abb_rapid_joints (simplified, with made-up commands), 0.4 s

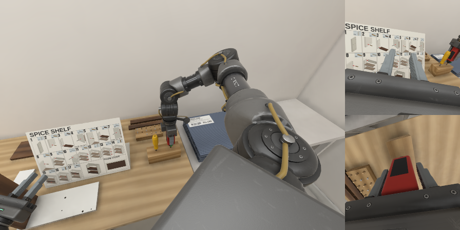R joints 94 59 -122 105 -62 -5 81, 440 -437 154, -1 0 -100, -81 59 1, 59. L joints 70 34 -121 88 41 7 -105, 620 70 264, 51 -86 0, -86 -51 0, 32. Torso joints 930. Base. Head -49 42. Camera 105 -64 773, 48 -57 -67, -76 -65 0
T_ROB_R: MoveAbsJ [93.6,59.0,-121.8,105.5,-62.0,-5.2,80.7], v10, fine, tool0;
T_ROB_R: g_MoveTo 58.6;
T_ROB_L: MoveAbsJ [70.0,34.3,-120.9,87.8,40.8,6.9,-105.3], v10, fine, tool0;
T_ROB_L: g_MoveTo 31.9;
Set_torso [930.0];
Set_base [0.0,0.0,0.0];
Set_head [-49.5,41.9];

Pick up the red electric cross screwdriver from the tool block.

T_ROB_R: MoveAbsJ [93.5,58.9,-121.8,105.7,-62.0,-5.8,80.9], v10, fine, tool0;
T_ROB_R: g_MoveTo 31.9;
T_ROB_L: MoveAbsJ [70.0,34.3,-120.9,87.8,40.8,6.9,-105.2], v10, fine, tool0;
